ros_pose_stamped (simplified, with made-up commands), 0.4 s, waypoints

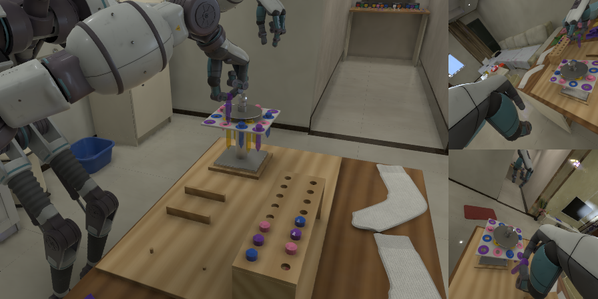R 733 21 279, 2 2 -100, 34 94 3, 7, tips 24 38 133, 27 74 135, 9 56 78. L 672 482 347, 1 0 -100, -91 42 -1, 17, tips 22 -32 153, 23 -85 155, 9 -54 93. Base. Camera 1095 -751 571, -39 80 -45, 90 44 -1
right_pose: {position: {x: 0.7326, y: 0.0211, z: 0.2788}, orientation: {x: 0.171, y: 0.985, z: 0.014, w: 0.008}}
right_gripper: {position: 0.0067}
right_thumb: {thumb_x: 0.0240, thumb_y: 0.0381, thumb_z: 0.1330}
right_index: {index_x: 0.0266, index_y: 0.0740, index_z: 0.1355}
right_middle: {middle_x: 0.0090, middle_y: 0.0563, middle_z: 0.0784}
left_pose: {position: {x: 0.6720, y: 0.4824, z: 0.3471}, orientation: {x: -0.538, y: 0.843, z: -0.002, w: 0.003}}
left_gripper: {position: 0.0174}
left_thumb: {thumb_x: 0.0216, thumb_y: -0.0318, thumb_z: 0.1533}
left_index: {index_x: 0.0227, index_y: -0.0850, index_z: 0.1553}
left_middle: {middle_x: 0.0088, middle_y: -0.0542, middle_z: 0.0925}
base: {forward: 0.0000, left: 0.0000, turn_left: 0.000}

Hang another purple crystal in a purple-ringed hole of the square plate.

right_pose: {position: {x: 0.6363, y: 0.0908, z: 0.2628}, orientation: {x: -0.028, y: 0.999, z: 0.016, w: 0.000}}
right_gripper: {position: 0.0000}
right_thumb: {thumb_x: 0.0243, thumb_y: 0.0443, thumb_z: 0.1307}
right_index: {index_x: 0.0277, index_y: 0.0676, index_z: 0.1328}
right_middle: {middle_x: 0.0090, middle_y: 0.0564, middle_z: 0.0783}
left_pose: {position: {x: 0.6724, y: 0.4827, z: 0.3463}, orientation: {x: -0.538, y: 0.843, z: -0.002, w: 0.003}}
left_gripper: {position: 0.0168}
left_thumb: {thumb_x: 0.0217, thumb_y: -0.0319, thumb_z: 0.1533}
left_index: {index_x: 0.0227, index_y: -0.0849, index_z: 0.1552}
left_middle: {middle_x: 0.0088, middle_y: -0.0543, middle_z: 0.0927}
base: {forward: 0.0001, left: 0.0000, turn_left: 0.000}
